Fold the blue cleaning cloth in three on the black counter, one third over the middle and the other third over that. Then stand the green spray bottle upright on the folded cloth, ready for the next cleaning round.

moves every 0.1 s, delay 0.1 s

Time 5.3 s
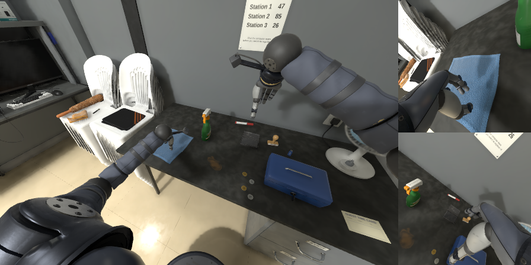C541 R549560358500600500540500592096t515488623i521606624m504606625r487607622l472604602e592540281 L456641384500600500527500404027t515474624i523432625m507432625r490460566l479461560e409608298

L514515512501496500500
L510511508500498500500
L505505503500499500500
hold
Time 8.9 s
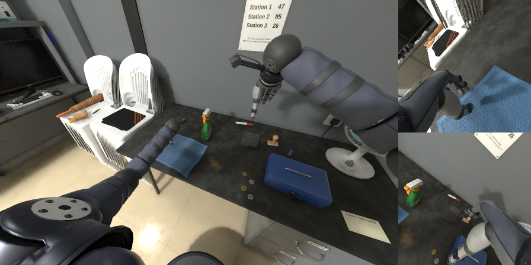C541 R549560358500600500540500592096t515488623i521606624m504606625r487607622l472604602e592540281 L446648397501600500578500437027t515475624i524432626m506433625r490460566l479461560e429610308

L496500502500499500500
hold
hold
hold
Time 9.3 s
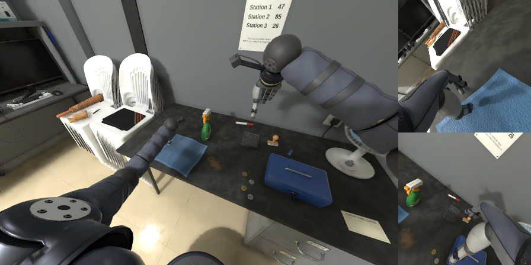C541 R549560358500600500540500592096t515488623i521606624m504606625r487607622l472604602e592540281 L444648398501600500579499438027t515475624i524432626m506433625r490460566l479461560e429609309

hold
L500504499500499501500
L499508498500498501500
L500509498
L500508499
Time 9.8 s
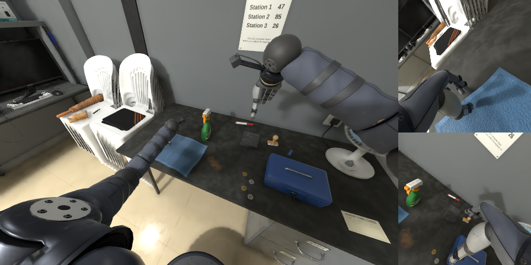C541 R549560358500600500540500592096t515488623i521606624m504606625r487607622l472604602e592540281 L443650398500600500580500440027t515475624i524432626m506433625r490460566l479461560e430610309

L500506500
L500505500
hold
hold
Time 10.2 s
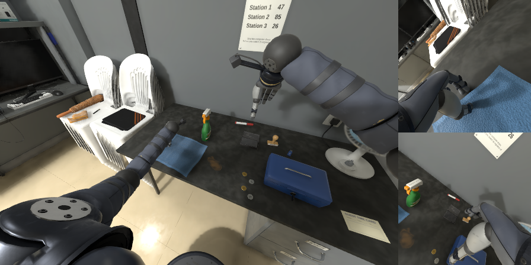C541 R549560358500600500540500592096t515488623i521606624m504606625r487607622l472604602e592540281 L443652398500600500580500440027t515474624i524432626m506433625r490460566l479461560e430610309

Lt500496500i500506499m500504500
L500505499
Lt501495500i500506500m500504500
Lt501495500i500504500m500504500
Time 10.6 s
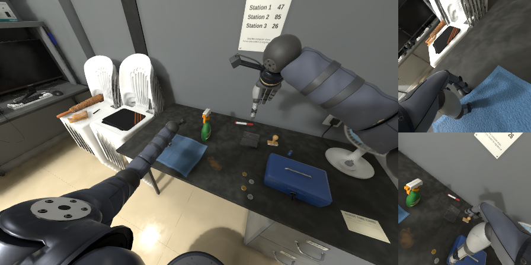C541 R549560358500600500540500592096t515488623i521606624m504606625r487607622l472604602e592540281 L444652398500600500580500440021t514473624i524437625m506436625r490460566l479461560e430610309

Lt501495500i500504500m500504500
L499505500t501500500i500505500m500504500
Li500505500m500505500
Li500505500m500505500
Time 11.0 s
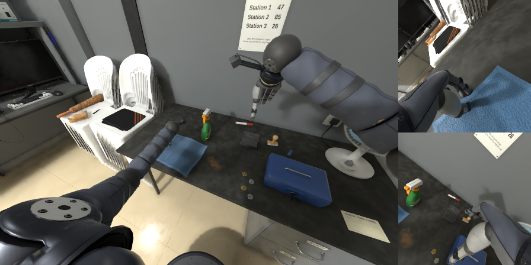C541 R549560358500600500540500592096t515488623i521606624m504606625r487607622l472604602e592540281 L444652398500600500580500440015t514472625i524442625m506440625r490460566l479461560e430610309

Li500505500m500505500
Li500505500m500505500
Li500505500m500505500
L500504499500500502500i499506499m500505500
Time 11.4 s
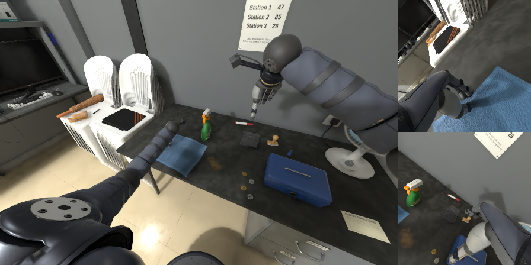C541 R549560358500600500540500592096t515488623i521606624m504606625r487607622l472604602e592540281 L444652398500600500580500440011t514472624i524448626m507446626r490460566l479461560e430610309

L501500498502500505500m500506500
L503496498504500509500m500506500
L505494497507500512500t501491498i499504499m499503498r500500499l500500499
L507493495508500514500t501482495i498507497m499506496r500500497l500500497
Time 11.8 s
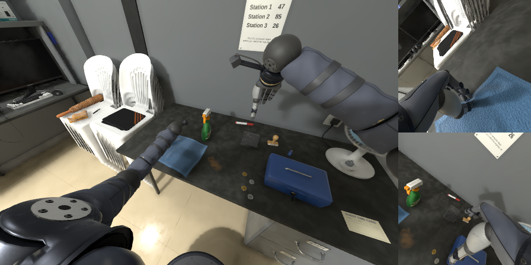C541 R549560358500600500540500592096t515488623i521606624m504606625r487607622l472604602e592540281 L444650397491600504579509440005t515472624i523453625m507452626r490460566l479461560e431611308

L509494494509500515500t502477493i497509496m499507495l501500497e504502499
L510494494509500516500r500500497e505502500
L510495495508500515500r500500497l501499498
L511496495508500514500t502486495m499506497l501499498
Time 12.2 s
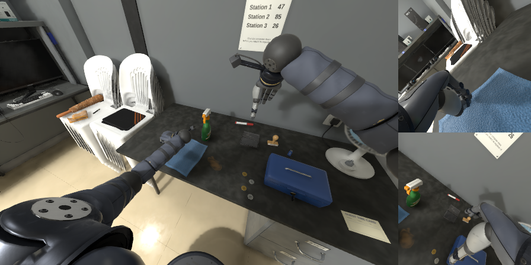C541 R549560358500600500540500592096t515488623i521606624m504606625r487607622l472604602e592540281 L447647395469594517574534443000t515462622i523454624m506455623r490460563l479461557e432612307

L507497496505500509500t502485495i498505497m499503497r500500497l500500498
Lr500500497l500500498
Ll500500498
hold
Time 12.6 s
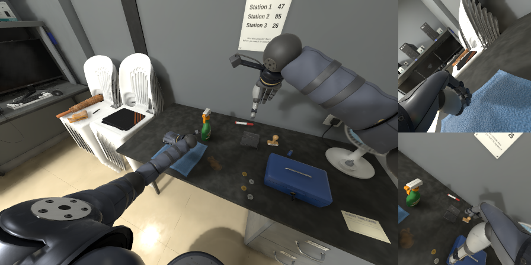C541 R549560358500600500540500592096t515488623i521606624m504606625r487607622l472604602e592540281 L449646394460589522570545445000t516460622i524453624m506454623r491460559l479460554e435613307

L497498502497500495500t501491496i498503498m500501499
L492497504494500488500t499503500i500492501m500490502r500500503l500500502
L487498506490500482500t499513502i501483502m501482503r500500504l500501505
L485502507487500478500t499516502i503480502m500484502l500501505
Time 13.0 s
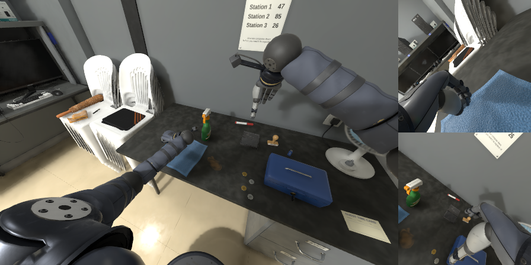C541 R549560358500600500540500592096t515488623i521606624m504606625r487607622l472604602e592540281 L447646395470594516575534443000t516460622i523448625m506449624r491460560l479460554e433612307

L486504507488500478500i501486500m500486501
L489505506491500482500r500500502l500500502
L493504503494500489500t500501500i498499499m500496500l500500502
Lr500500502
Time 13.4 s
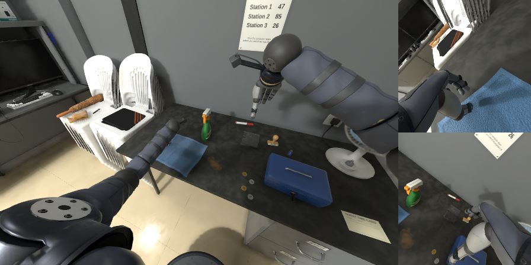C541 R549560358500600500540500592096t515488623i521606624m504606625r487607622l472604602e592540281 L443648397499600501580502440027t515475624i525432625m506432625r491460563l479461558e429610308

Lr499500502
hold
L500500500
L501503500
L502506500
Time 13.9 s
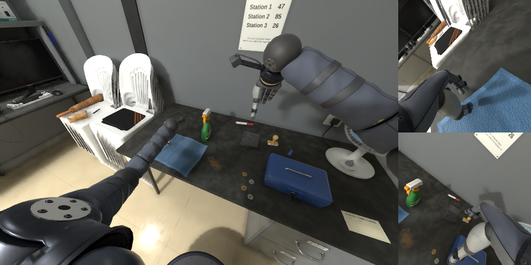C541 R549560358500600500540500592096t515488623i521606624m504606625r487607622l472604602e592540281 L443648397500600500580500440027t515474624i523432625m506432625r490460566l478461560e429610309

L503507500501500500500
L502507500
L500506500
L499505500
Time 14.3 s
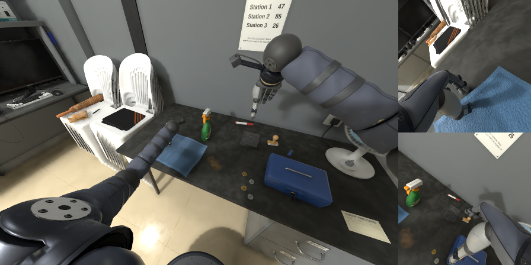C541 R549560358500600500540500592096t515488623i521606624m504606625r487607622l472604602e592540281 L444651397500600501580500440027t515474624i523432625m506432625r490460566l478461560e430611308

L500504499
hold
hold
Li500501500m500502500
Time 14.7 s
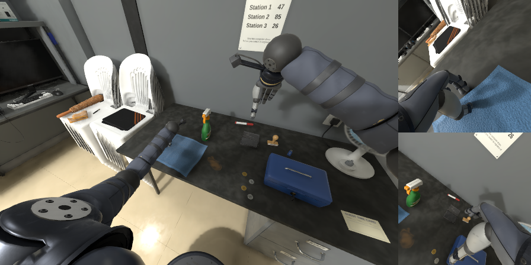C541 R549560358500600500540500592096t515488623i521606624m504606625r487607622l472604602e592540281 L444651398500600501580500440027t515474624i523432625m506432625r490460566l478461560e430611308

L500504499t500497501i500504500m500505500
Li500504500
Lt500497500i500504500m500505500
Lt501495500i500505500m500505500
Lt501495500m500505500
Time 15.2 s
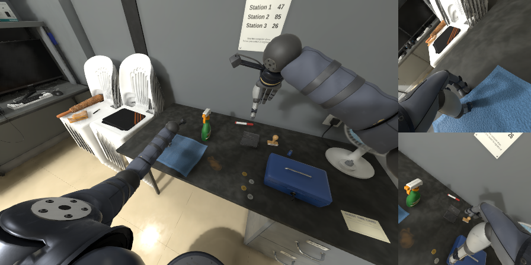C541 R549560358500600500540500592096t515488623i521606624m504606625r487607622l472604602e592540281 L444651398501600501580500440020t514472625i523436625m506437625r490460566l478461560e430611309

L499504500i500505500m500505500
Lt501500500i500505500m500505500
Li500505500m500505500
Li500505500m500505500
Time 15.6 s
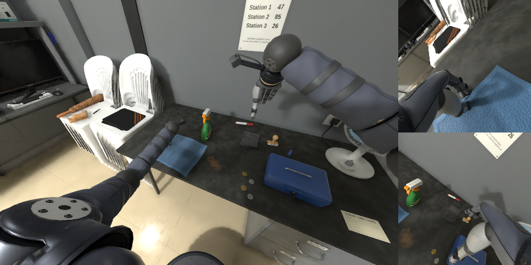C541 R549560358500600500540500592096t515488623i521606624m504606625r487607622l472604602e592540281 L444651398501600501580500440013t514470625i523441625m506443625r490460566l478461560e430611309

Li500505500m500505500
L500504499500499502500i500505500m500505500
L501500498502499505500i500506500m500506500
L503496498504500509500i500506499
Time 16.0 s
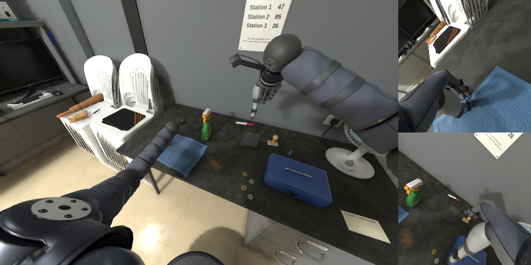C541 R549560358500600500540500592096t515488623i521606624m504606625r487607622l472604602e592540281 L444651398500600501580501440008t515471625i524447626m506449626r490460566l478461560e430611309

L505494497506500513500t500497499i500502499m500502499
L508493495507500515500t501488497i499504498m499504497r500500499l501500499
L509493494508500515500t501480494i498506497m499507495r500500497l501500497
L510494495509500515500t502478493i497509497m499510495e504502499
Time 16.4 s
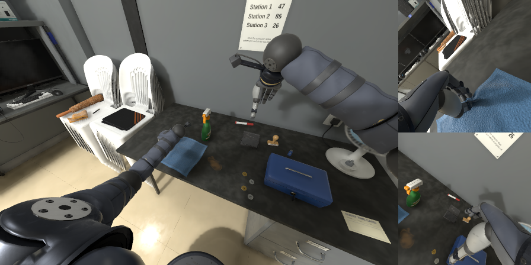C541 R549560358500600500540500592096t515488623i521606624m504606625r487607622l472604602e592540281 L446649396483598508579519441002t515469624i524451625m506452625r490460566l479461560e432612307

L510496494509500515500r500500497
L511496494508500515500r500500497l501500497
L515495492507500514500t502480493i498509496m497511494
L520493489506500511500r500500497
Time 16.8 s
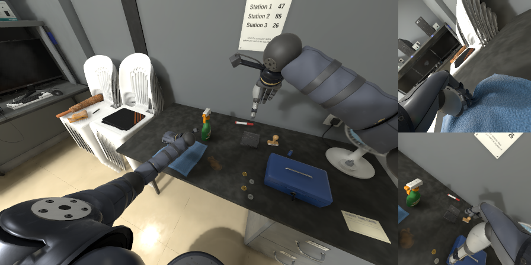C541 R549560358500600500540500592096t515488623i521606624m504606625r487607622l472604602e592540281 L449646394462590520572543445000t516465624i522454624m508452626r490460562l479461557e435613307

L523493487502500503500r500499497l500500498
L522494487498500495500t502484494l500500498
L517497490494500490500r500499498l500499498
L510500494494500490500r500499498l500499498
